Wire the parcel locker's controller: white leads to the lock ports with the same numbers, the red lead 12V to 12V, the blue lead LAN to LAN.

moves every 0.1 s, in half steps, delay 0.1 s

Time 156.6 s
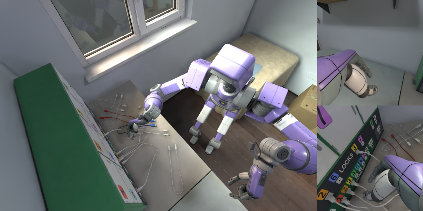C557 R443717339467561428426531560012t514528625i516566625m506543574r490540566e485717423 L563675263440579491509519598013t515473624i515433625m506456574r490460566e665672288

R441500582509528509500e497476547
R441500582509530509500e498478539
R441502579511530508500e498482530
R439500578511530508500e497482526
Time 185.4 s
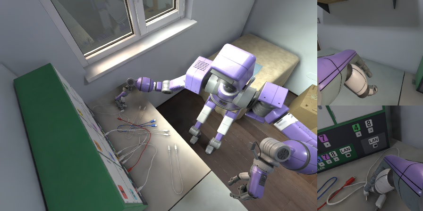C557 R412746405509565424401499487000t507547622i519538621m506543573r490540566e504731441 L563675263440579490509519598013t515473624i515433625m506456574r490460566e665672288

hold
hold
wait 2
Rt509495502i498513505
Rt508489503i497519506
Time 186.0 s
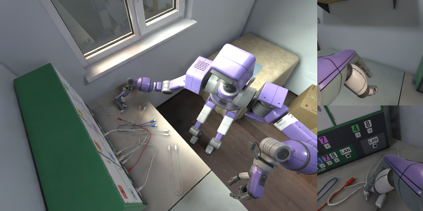C557 R412746405509564424401499487000t507547622i519539621m506543573r490540566e504731441 L563675263440579490509519598013t515473624i515433625m506456574r490460566e665672288

Rt508483502i496524505
Rt508481502i496526504
Rt510480502i496530503
Rt507486501i498518501
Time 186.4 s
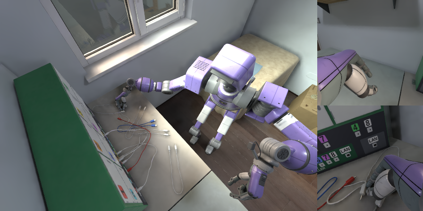C557 R412747405510564424401500487007t514531624i516562625m506543574r490540565e504731441 L563675263440579490509519598013t515473624i515433625m506456574r490460566e665672288

Rt501495501i499505501r500500501
Rt499501501i500499501
Rt499503500
Rt499502500i500498500
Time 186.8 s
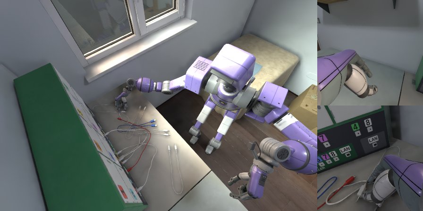C557 R412747405509564424401499487013t515527625i515567626m506543574r490540566e504731441 L563675263440579490509519598013t515473624i515433625m506456574r490460566e665672288

Ri500498500
hold
Rr501500501
Ri500498499
hold
R499500498502498499500i499500500
R500496500504496500500
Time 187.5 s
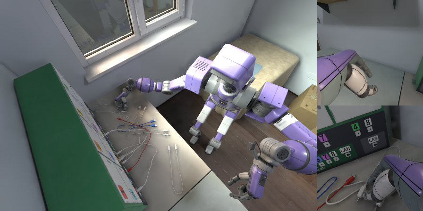C557 R412747405509564424401499487012t515527625i516565625m506543574r491540566e504731441 L563675263440579490509519598013t515473624i515433625m506456574r490460566e665672288

R500494500510494502500i500501500
R498490501517492503500r499501500
R498486501524490503500
R498484501528486506500r499500499
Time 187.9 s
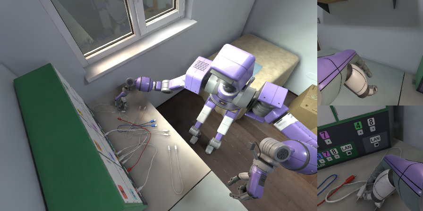C557 R412746405512570430401499483012t515527625i515566625m506543574r491540567e502729443 L563675263440579490509519598013t515473624i515433625m506456574r490460566e665672288

R499484498530484507500
R499486498532484506500
R498488496531486509500
R499488498532486511500
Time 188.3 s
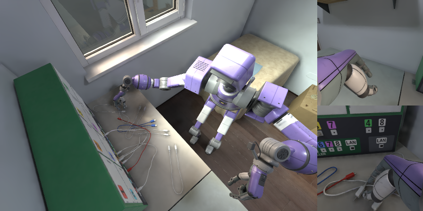C557 R412743406515586451404500471012t515527625i516566625m506543574r490540566e498722447 L563675263440579490509519598013t515473624i515433625m506456574r490460566e665672288

R499488498532484511500
R498488496530484511500
R497488495531484513500
R498490496530484514500
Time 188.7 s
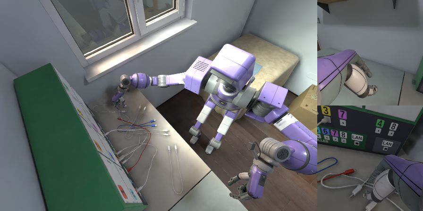C557 R411741406511596474408500461012t515527625i516566625m506543574r490540566e495717449 L563675263440579490509519598013t515473624i515433625m506456574r490460566e665672288

R498490496529484512500
R497490495530484514500
R495490491529484517500
R495490489527484518500
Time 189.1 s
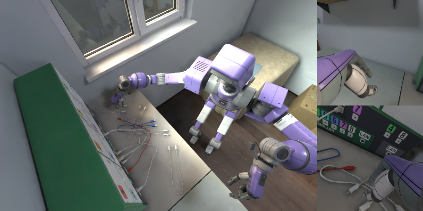C557 R411739406504600494413500451012t515527625i516566625m506543574r490540566e494714450 L563675263440579490509519598013t515473624i515433625m506456574r490460566e665672288

R493490490522480513500
R492494493513472509500
R492498493507466505500
R495500494505464506500
